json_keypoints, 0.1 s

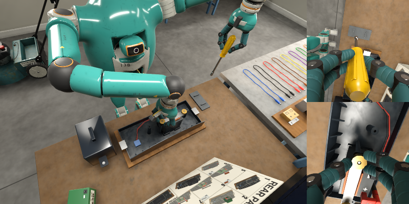R 481 -15 153, -2 -1 -100, -96 -29 2, 16, tips 0 -17 146, 12 16 146, -12 16 146. L 391 318 364, 0 0 -100, 99 16 0, 14, tips 0 16 145, 12 -13 145, -12 -17 146. Base. Camera 706 -221 742, -47 30 -83, 47 88 6
{"right": {"points": [483.9, -13.5, 273.2, 498.7, -9.5, 152.8, 463.9, -19.9, 153.6], "thumb": [0.0, -17.1, 145.5], "index": [11.5, 16.4, 146.4], "middle": [-11.5, 16.3, 145.8]}, "left": {"points": [390.8, 317.8, 484.5, 407.2, 320.3, 364.4, 374.1, 314.8, 364.5], "thumb": [0.0, 16.1, 145.1], "index": [11.5, -12.6, 145.1], "middle": [-11.5, -16.5, 145.7]}, "base": [0.0, 0.0, 0.000]}

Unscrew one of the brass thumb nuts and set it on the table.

{"right": {"points": [483.6, -15.1, 274.2, 501.3, -15.6, 153.7, 460.3, -15.3, 154.7], "thumb": [0.0, -20.1, 145.5], "index": [11.5, 19.4, 146.4], "middle": [-11.5, 19.3, 145.8]}, "left": {"points": [390.7, 317.8, 484.7, 400.3, 319.1, 364.7, 380.6, 315.9, 364.8], "thumb": [0.0, -1.9, 137.1], "index": [11.5, -2.5, 141.1], "middle": [-11.5, 1.5, 137.7]}}
